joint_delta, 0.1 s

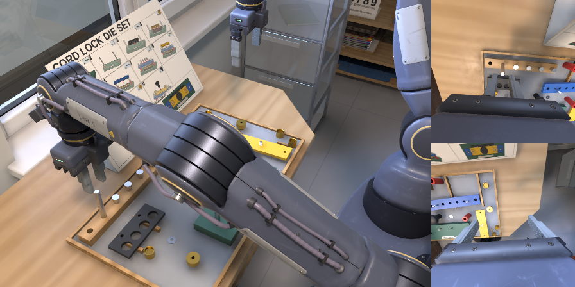R joints -2 27 -5 71 -18 82 -1, 522 -306 212, 0 0 -100, 0 -100 0, 110. L joints -3 50 10 52 -28 82 14, 621 186 140, 0 0 -100, -1 -100 0, 25. Torso joints 425. Base. Camera 147 561 740, 35 -65 -67, -88 -47 0

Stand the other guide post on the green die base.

L502501500505500494501500 B500500500
